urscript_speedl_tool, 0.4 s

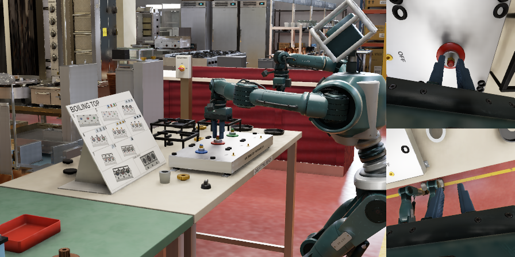R 402 353 2526, 1 100 1, 40 -1 92, 27. L 105 453 2262, 1 100 1, -79 0 61, 23. Base. Camera 1362, 0 18 98, 100 0 0

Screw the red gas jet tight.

speedl(in_tool([0.000, 0.000, 0.000, 0.00, 0.00, 0.00]), a=5) # right
rq_move(193) # right
speedl(in_tool([0.000, 0.000, 0.000, 0.00, 0.00, -0.01]), a=5) # left
rq_move(229) # left
set_base([0.000, 0.000, 0.000])
